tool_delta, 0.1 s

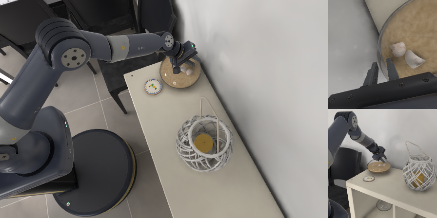R 111 687 500, 65 75 13, -74 66 -14, 24. Camera 765, -5 93 37, 100 5 0

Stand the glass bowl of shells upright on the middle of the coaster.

R499500506500500500500
